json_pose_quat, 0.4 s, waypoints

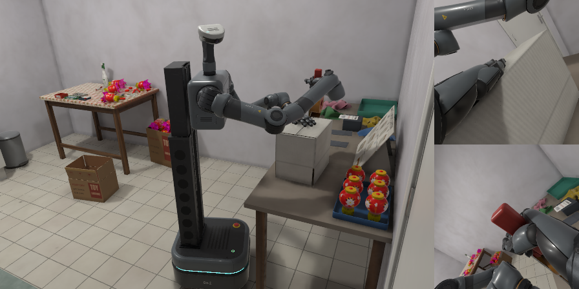R 531 128 429, -85 53 -4, 53 85 0, 0, tips 17 46 118, 24 37 77, 6 35 78, -12 25 73. L 488 8 191, 23 -37 -90, -48 76 -44, 27, tips 55 -104 73, 33 -142 96, 6 -153 101, -22 -144 97. Base. Camera 325 -1570 820, -15 90 -40, 99 14 -5
{"right": {"position": [0.531, 0.128, 0.429], "rotation": [0.666, -0.197, -0.694, -0.190], "gripper": 0.000, "thumb": [0.017, 0.046, 0.118], "index": [0.024, 0.037, 0.077], "middle": [0.006, 0.035, 0.078], "ring": [-0.012, 0.025, 0.073]}, "left": {"position": [0.488, 0.008, 0.191], "rotation": [0.062, -0.270, 0.936, -0.215], "gripper": 0.027, "thumb": [0.055, -0.104, 0.073], "index": [0.033, -0.142, 0.096], "middle": [0.006, -0.153, 0.101], "ring": [-0.022, -0.144, 0.097]}, "base": [0.000, 0.000, 0.000]}

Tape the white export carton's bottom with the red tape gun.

{"right": {"position": [0.530, 0.122, 0.437], "rotation": [0.660, -0.207, -0.698, -0.187], "gripper": 0.001, "thumb": [0.019, 0.060, 0.113], "index": [0.024, 0.034, 0.070], "middle": [0.006, 0.032, 0.072], "ring": [-0.012, 0.025, 0.068]}, "left": {"position": [0.488, 0.009, 0.182], "rotation": [0.055, -0.273, 0.940, -0.198], "gripper": 0.013, "thumb": [0.056, -0.103, 0.073], "index": [0.032, -0.139, 0.099], "middle": [0.005, -0.148, 0.106], "ring": [-0.021, -0.142, 0.099]}}
